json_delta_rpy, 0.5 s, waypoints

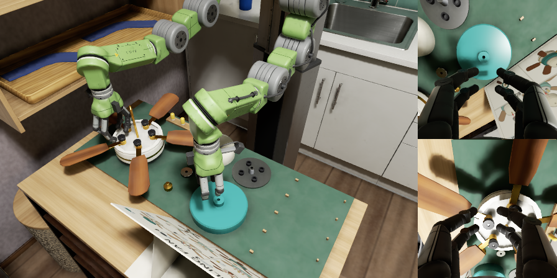R 636 -25 122, 0 0 -100, -94 -34 0, 34, tips 18 -25 147, 18 25 146, -18 24 147, -18 -24 146. L 534 349 140, 0 0 -100, 40 92 0, 31, tips 19 23 146, 18 -23 147, -18 -24 147, -18 23 146. Base. Camera 812 760 786, -41 -59 -69, -81 59 -3

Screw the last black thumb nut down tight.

{"right": {"position": {"x": 18.6, "y": 12.3, "z": 101.0}, "rotation": {"roll": 0.0, "pitch": -0.1, "yaw": -22.2}, "grip": 0.25, "thumb": {"thumb_x": 0.0, "thumb_y": -0.2, "thumb_z": 0.0}, "index": {"index_x": 0.0, "index_y": -1.0, "index_z": 0.0}, "middle": {"middle_x": 0.0, "middle_y": 0.4, "middle_z": 0.1}, "ring": {"ring_x": 0.0, "ring_y": -0.1, "ring_z": -0.1}}, "left": {"position": {"x": -0.2, "y": 0.1, "z": 0.0}, "grip": 0.25, "thumb": {"thumb_x": 0.0, "thumb_y": 0.6, "thumb_z": 0.7}, "index": {"index_x": 0.0, "index_y": -0.1, "index_z": -0.1}, "middle": {"middle_x": 0.0, "middle_y": 0.3, "middle_z": -0.1}, "ring": {"ring_x": 0.0, "ring_y": 0.3, "ring_z": 0.1}}}
